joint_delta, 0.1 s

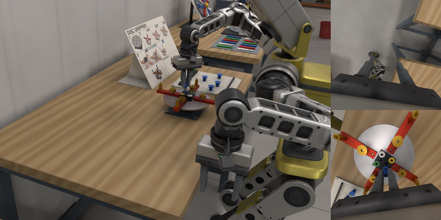R joints 115 32 -111 106 -71 78 112, 415 -112 114, 0 0 -100, 70 71 0, 13. L joints 82 137 -68 115 -77 103 -108, 107 548 162, 0 -1 -100, 100 1 0, 61. Torso joints 336. Base. Camera 12 1158 662, 32 -83 -45, -92 -38 5

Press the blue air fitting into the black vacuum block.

R494504498500499496496488 B500500500
